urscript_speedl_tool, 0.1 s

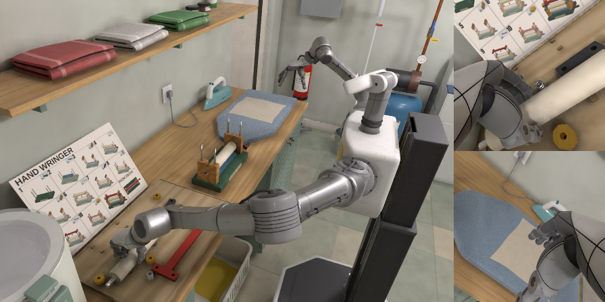R 352 641 1625, 0 100 0, -94 0 35, 104, tips 9 -10 133, 25 112 135, 7 113 135, -11 113 131. L -271 850 698, 0 100 0, 91 0 -42, 38, tips 14 -24 134, 25 -78 135, 7 -78 134, -11 -44 69. Base. Camera 1747, 1 54 84, 100 -3 0

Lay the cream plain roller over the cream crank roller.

speedl(in_tool([0.000, 0.000, 0.000, 0.00, 0.00, 0.00]), a=5) # right
rq_move(0) # right
set_thumb([0.000, 0.000, 0.000]) # right
set_index([0.000, 0.000, 0.000]) # right
set_middle([0.000, 0.000, 0.000]) # right
set_ring([0.000, 0.000, 0.000]) # right
speedl(in_tool([0.002, -0.003, -0.059, 0.00, 0.00, 0.00]), a=5) # left
rq_move(198) # left
set_thumb([0.002, -0.010, -0.003]) # left
set_index([0.000, 0.014, 0.001]) # left
set_middle([-0.002, 0.010, 0.001]) # left
set_ring([0.000, 0.000, -0.012]) # left
set_base([0.000, 0.000, 0.00])
